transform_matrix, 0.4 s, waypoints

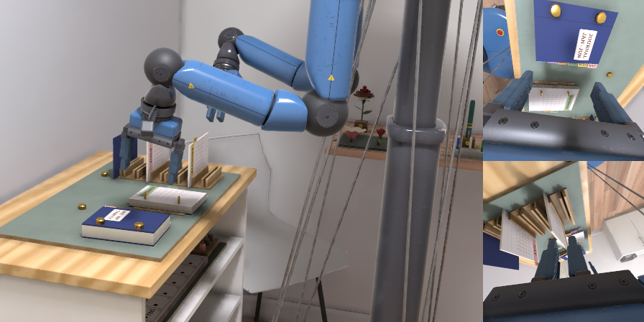R 369 -172 1022, 5 61 -79, -97 22 11, 18. L 418 245 992, 17 -16 -97, 98 -8 19, 94. Base. Camera 11 1573 1412, 16 -95 -27, -98 -17 4
right matrix: -0.240 -0.970 0.046 0.369 -0.765 0.218 0.606 -0.172 -0.598 0.110 -0.794 1.022; gripper: 0.018
left matrix: 0.111 0.979 0.173 0.418 0.984 -0.083 -0.160 0.245 -0.142 0.188 -0.972 0.992; gripper: 0.094
base: 0.000 0.000 0.000

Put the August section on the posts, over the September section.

right matrix: -0.074 -0.996 0.044 0.383 -0.858 0.086 0.507 -0.179 -0.509 -0.001 -0.861 1.002
left matrix: 0.104 0.979 0.175 0.418 0.984 -0.077 -0.159 0.245 -0.142 0.189 -0.972 0.992
base: -0.001 0.000 0.000
